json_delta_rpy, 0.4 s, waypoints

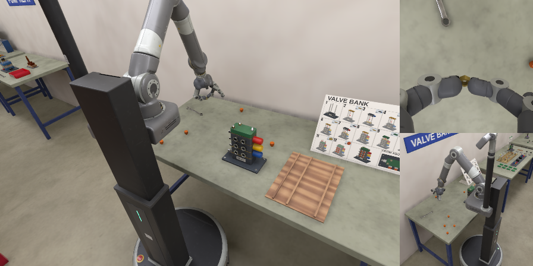R 596 62 166, 27 7 -96, 77 -62 17, 6, tips 0 -17 158, 30 95 176, 0 12 160, -30 95 176. Base. Camera -505 -676 860, 65 49 -59, 53 -84 -12

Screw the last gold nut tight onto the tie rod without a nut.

{"arm": {"position": {"x": -38.1, "y": -59.4, "z": 17.7}, "rotation": {"roll": 8.3, "pitch": 5.5, "yaw": -34.5}, "grip": 0.00, "thumb": {"thumb_x": 0.0, "thumb_y": 5.0, "thumb_z": -2.9}, "index": {"index_x": 0.0, "index_y": -0.4, "index_z": 0.2}, "middle": {"middle_x": 0.0, "middle_y": -7.5, "middle_z": -4.1}, "ring": {"ring_x": 0.0, "ring_y": 0.5, "ring_z": -0.2}}}
